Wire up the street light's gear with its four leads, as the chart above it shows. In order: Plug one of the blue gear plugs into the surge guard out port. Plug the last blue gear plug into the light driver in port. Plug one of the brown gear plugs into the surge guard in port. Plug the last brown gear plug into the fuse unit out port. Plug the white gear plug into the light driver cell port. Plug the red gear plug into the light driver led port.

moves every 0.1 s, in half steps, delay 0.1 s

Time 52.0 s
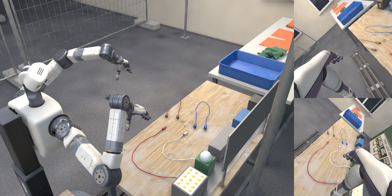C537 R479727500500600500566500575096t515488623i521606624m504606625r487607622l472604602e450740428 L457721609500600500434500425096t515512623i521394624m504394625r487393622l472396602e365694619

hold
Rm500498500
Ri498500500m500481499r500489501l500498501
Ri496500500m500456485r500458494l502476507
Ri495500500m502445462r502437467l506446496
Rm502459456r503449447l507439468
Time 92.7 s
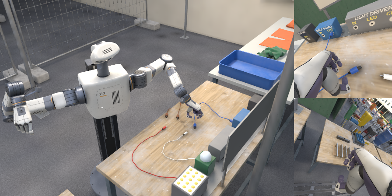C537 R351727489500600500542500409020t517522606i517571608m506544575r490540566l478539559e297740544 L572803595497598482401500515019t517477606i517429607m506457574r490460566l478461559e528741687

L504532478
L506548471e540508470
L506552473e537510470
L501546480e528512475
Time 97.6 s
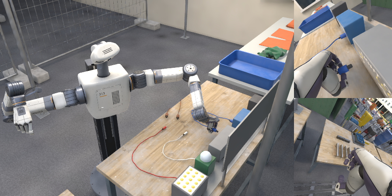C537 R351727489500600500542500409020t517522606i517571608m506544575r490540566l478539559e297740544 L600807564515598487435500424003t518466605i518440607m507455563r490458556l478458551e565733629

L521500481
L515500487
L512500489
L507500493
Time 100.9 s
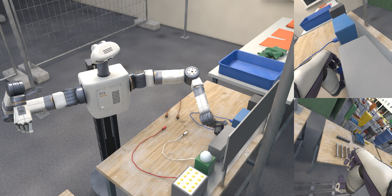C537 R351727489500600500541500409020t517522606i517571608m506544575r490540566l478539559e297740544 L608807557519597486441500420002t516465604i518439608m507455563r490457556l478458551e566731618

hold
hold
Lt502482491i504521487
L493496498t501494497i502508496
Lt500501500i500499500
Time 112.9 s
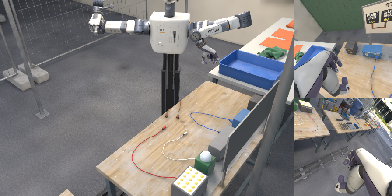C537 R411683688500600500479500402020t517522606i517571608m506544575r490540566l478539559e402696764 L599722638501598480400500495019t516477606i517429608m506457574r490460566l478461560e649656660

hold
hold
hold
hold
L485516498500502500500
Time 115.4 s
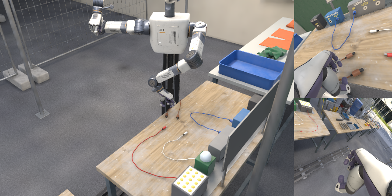C537 R411683687500600500479500402020t517522606i517571608m506544575r490540566l478539559e401696763 L528802626497598483402500518019t516477606i517429608m506457574r490460566l478461560e570709632

hold
hold
hold
L502514490e508518503
L503530479e512538508
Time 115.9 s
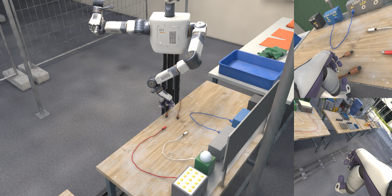C537 R411683687500600500479500402020t517522606i517571608m506544575r490540566l478539559e401696763 L526803626497598482402500518019t516477606i517429608m506457574r490460566l478461560e568710633

L504546472e505544512
L503550473e498536513
L501544480e499538514
L501532489e506538513
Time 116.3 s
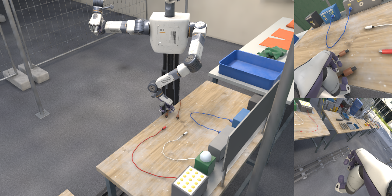C537 R411683687500600500479500402020t517522606i517571608m506544575r490540566l478539559e401696763 L527811621497598482402500518019t516477606i517429608m506457574r490460566l478461560e569718635

L500518494
hold
Lm500500501
hold
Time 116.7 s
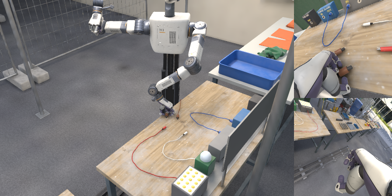C537 R411683688500600500479500402020t517522606i517571608m506544575r490540566l478539559e401696763 L527815620497598482402500518019t516477606i517429608m506457574r490460566l478461560e570723637

hold
hold
Lt501497501i501504500
Lt501495501i501505500
Lt501496500i501505500
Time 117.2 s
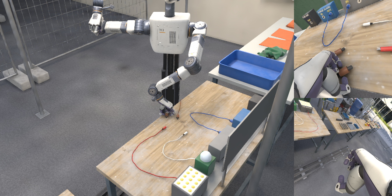C537 R411683687500600500479500402020t517522606i517571608m506544575r490540566l478539559e401696763 L527815620497598482402500518019t516477606i517429608m506457574r490460566l478461560e570723637

Lt500497500i500505500
Li500505500
Lt500499500i500505500
Lt501498500i501505500
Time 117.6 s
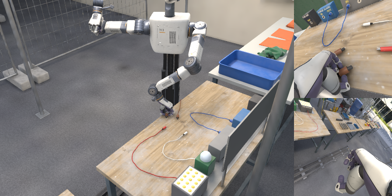C537 R411683687500600500479500402020t517522606i517571608m506544575r490540566l478539559e401696763 L527815620497598482402500518010t517472607i518436608m507457574r490460566l478461560e570723637

Lt501496500i501505500
Lt500498499i500503499
Lt501487493i502512492m500500498r500500498l501499498
Lt503477487i505521485m500500497r500500497
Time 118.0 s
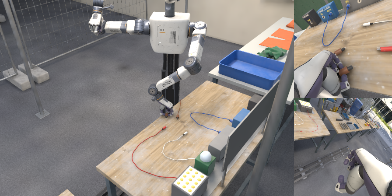C537 R411683687500600500479500402020t517522606i517571608m506544575r490540566l478539559e401696763 L527815620497598482402500518008t518471607i518439609m507457574r490460566l478461560e570723637

Lt503474484i506524482m500500497l501500497
Lm500500497r500500497l501500497
L507486502501498499500t503474485i506525482m500500497r500500497
L517468501501496499500m500500497r500500497l500500498
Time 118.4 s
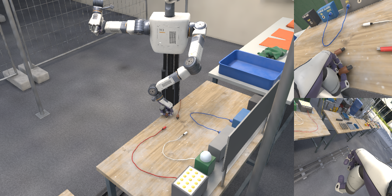C537 R411683687500600500479500402020t517522606i517571608m506544575r490540566l478539559e401696763 L527815620497598482402500518004t518468605i518440607m507456570r490460563l479461556e570723637

L534452499500490500500m500500497r500500497l500500498
L552444499500482500500
L579448502500474500500i506526481m500500497r500499497l500499498
L600456502500468500500
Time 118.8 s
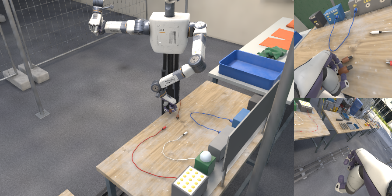C537 R411683687500600500479500402020t517522606i517571608m506544575r490540566l478539559e401696763 L535805620498598482400500509004t517467606i518440608m507456567r490460560l479461554e577717633

L616464501500464500500m500500497r500499498l500499498
L623470500501460499500
L625478502501460499500m500499498r500499498l500499499
L627486502501460499500
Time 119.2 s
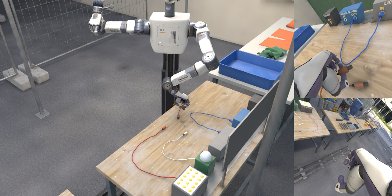C537 R411683687500600500479500402020t517522606i517571608m506544575r490540566l478539559e401696763 L559798620503598482401500483004t517467606i518440608m507456564r490459557l478459552e597712630

L625496502500460500500
L627506502500458500500
L626516503501460499500
L625524502501460499500
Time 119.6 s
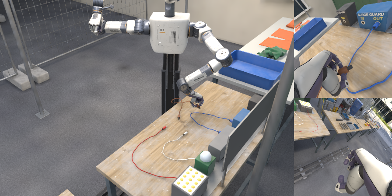C537 R411683687500600500479500402020t517522606i517571608m506544575r490540566l478539559e401696763 L585798621507598484410500456004t517467606i518440608m507455563r490458556l478459551e620709634

L616526501501462499500
L609526502500466500500
L595522501499470499500
L581520500499474499500
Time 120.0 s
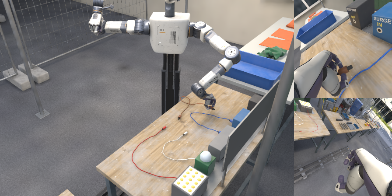C537 R411683687500600500479500402020t517522606i517571608m506544575r490540566l478539559e401696763 L608803621511598487424500435004t517467606i518440608m507455563r490458556l478459551e636709642

L558514499500482500500
L543510500500486500500
L523506501
hold
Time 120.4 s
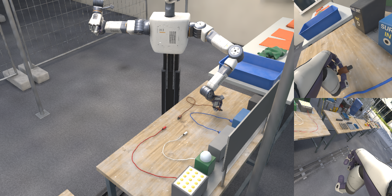C537 R411683687500600500479500402020t517522606i517571608m506544575r490540566l478539559e401696763 L620806621513598488433500426004t517467606i518440608m507455563r490458556l478459551e643709647

L500500500
hold
hold
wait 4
L515500490
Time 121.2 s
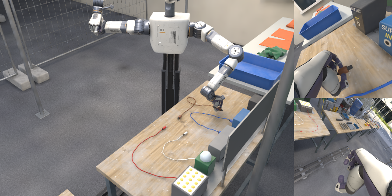C537 R411683687500600500479500402020t517522606i517571608m506544575r490540566l478539559e401696763 L620806621514598488433500426004t517467606i518440608m507455563r490458556l478459551e643709647

L533498476500498500500
L552498462501496501500
L562498455
L568498450500498500500
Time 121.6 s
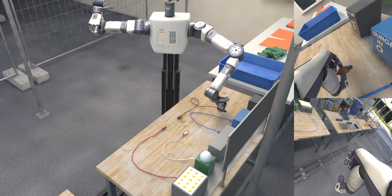C537 R411683687500600500479500402020t517522606i517571608m506544575r490540566l478539559e401696763 L627806616513599489434500425004t517467606i518440608m507455563r490458556l478459551e644708648

L564498451500498500500
L553498458
L543498467e495496494
L531500475
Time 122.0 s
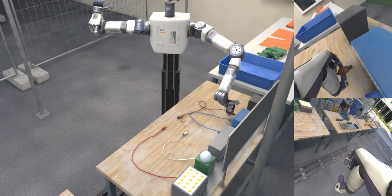C537 R411683687500600500479500402020t517522606i517571608m506544575r490540566l478539559e401696763 L639806607513599490435500424004t517467606i518440608m507455563r490458556l478459551e645708648

L521498481
L515500487
L512500489
L507500493
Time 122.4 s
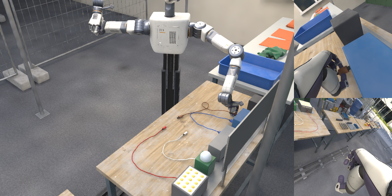C537 R411683687500600500479500402020t517522606i517571608m506544575r490540566l478539559e401696763 L644806603513599490435500424004t517467606i518440608m507455563r490458556l478459551e644708647

hold
hold
L503500497500496500500i506526480r499499499
L505500493500494500500
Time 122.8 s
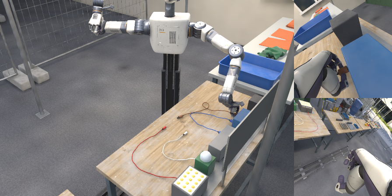C537 R411683688500600500479500402020t517522606i517571608m506544575r490540566l478539559e401696763 L644806603513599489435500424004t517467606i518440608m507455563r490458556l478459551e644708647

L506500492499494499500
L508500491499494499500
L509500489499492499500
L509502486500492500500
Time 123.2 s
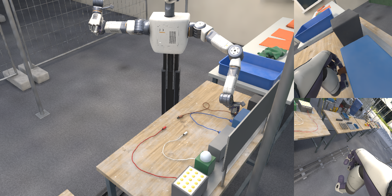C537 R411683688500600500479500402020t517522606i517571608m506544575r490540566l478539559e401696763 L645806602514598490439500421004t517467606i518440608m507455563r490457556l478459551e643709647

L508502488500492500500
L509500486499492499500
L512500484499492499500t506476486
L514502482499492499500
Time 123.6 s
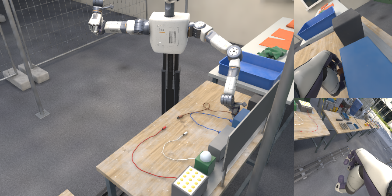C537 R411683688500600500479500402020t517522606i517571608m506544575r490540566l478539559e401696763 L645806601515598490444501417004t515466605i518439608m507455563r490457556l478459551e641710646

L517502480499492499500t506476485
L518500478499494499500
L520500477499494501500
L521502476499496501500
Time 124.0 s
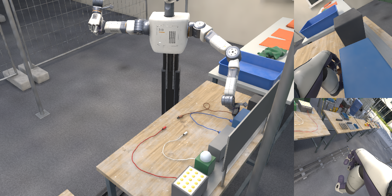C537 R410683688500600500479500402020t517522606i517571608m506544575r490540566l478539559e401696763 L646806600517598491448501415003t513465605i518438608m507455563r490457556l478459551e639711645

hold
hold
hold
L506500489500506500500
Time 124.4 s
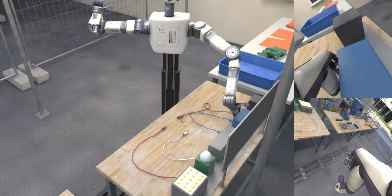C537 R411683688500600500479500402020t517522606i517571608m506544575r490540566l478539559e401696763 L647806599516598490449500414003t512464604i518437608m507455563r490457556l478459551e639711645

L500500494500512500500
L494500500500514500500
L493500504500514500500
hold
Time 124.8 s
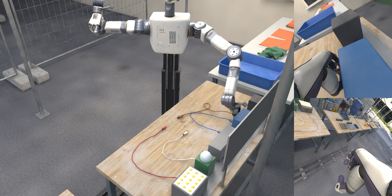C537 R411683688500600500479500402020t517522606i517571608m506544575r490540566l478539559e401696763 L647806600516598489443500418003t515465605i518437608m507455563r490457556l478459551e641710646

L493500501501504501500
hold
hold
hold
Lt502487493i503516492
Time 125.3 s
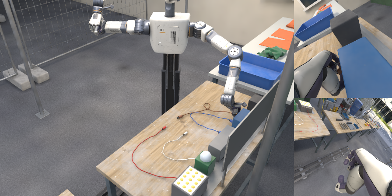C537 R411683687500600500479500402020t517522606i517571608m506544575r490540566l478539559e401696763 L646806600515598489441500419003t516465605i518438608m507455563r490457556l478459551e642709646

L494498500t500500501i500501500
Lt500502500i499498500
Lt499504500i497497499
Lt499510500i499492499m500501503r500501502l500500502
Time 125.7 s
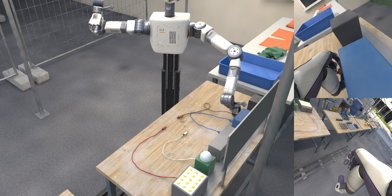C537 R411683688500600500479500402020t517522606i517571608m506544575r490540566l478539559e401696763 L646806600515598489441500419006t517466606i519435609m507455563r490457556l478459551e642709646

Lt500510501i498493499m500500506r501503503l500501504
Li497494499m500502507r500502506l500501503
L500496503i499499499m500500506r500501504l501502505
L494482508m500500505l501500503
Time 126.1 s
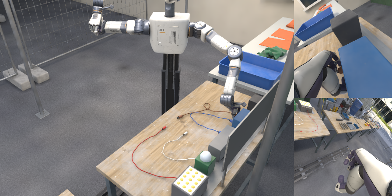C537 R411683687500600500479500402020t517522606i517571608m506544575r490540566l478539559e401696763 L645806600515598489441500419019t516476606i517427608m507456568r490460559l478459554e642709646

L487462512i500502500r500500502
L473442521500502500500r500500502l500500502
L461430529500506500500m500500501r500500502
L440432535500520500500r500500502l501501502
